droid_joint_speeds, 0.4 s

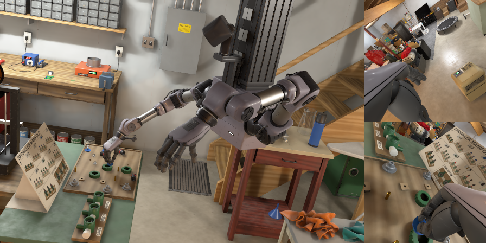R joints -29 64 88 86 -25 -31, 334 -591 74, 0 0 -100, 98 22 0, 2, tips 15 37 125, 21 54 126, 5 54 125, -12 42 58, -27 39 53. L joints -23 143 74 -26 44 166, 592 425 634, 0 0 -100, -100 0 0, 96, tips 15 12 123, 26 -105 124, 5 -106 125, -16 -106 122, -40 -102 103. Torso joints 792. Base. Camera 1176 1268 1148, -53 -77 -36, -85 51 16

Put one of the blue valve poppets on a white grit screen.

[0.49, -0.55, 0.43, -0.94, -0.73, 0.36, 1.00, 0.000, 0.000, 0.000, 0.000, 0.000, 0.000, 0.000, 0.000, 0.000, 0.000, 0.000, 0.003, 0.000, 0.000, 0.000, 0.00, 0.00, 0.00, 0.00, 0.00, 0.00, 0.00, 0.000, 0.000, 0.000, 0.000, 0.000, 0.000, 0.000, 0.000, 0.000, 0.000, 0.000, 0.000, 0.000, 0.000, 0.000, 0.000, 0.000, 0.000, 0.000]
